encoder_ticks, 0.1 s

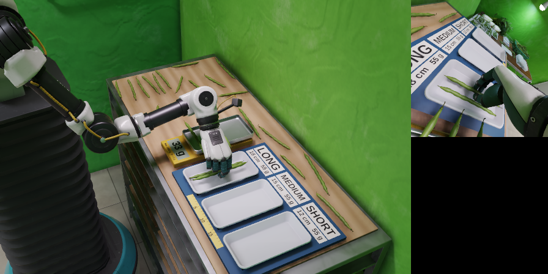R joints 24 16 75 -23 -100 87, 462 -459 44, 0 0 -100, -14 -99 0, 7, tips 15 35 125, 24 56 126, 7 57 126, -10 41 63, -21 40 57. Torso joints 428. Base. Camera -47 -1241 966, 38 66 -65, 86 -50 0
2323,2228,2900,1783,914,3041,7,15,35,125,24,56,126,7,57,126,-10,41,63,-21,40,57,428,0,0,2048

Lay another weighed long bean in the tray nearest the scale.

2322,2227,2896,1783,920,3044,0,15,40,124,23,53,125,6,56,125,-10,41,63,-21,40,57,428,0,0,2048
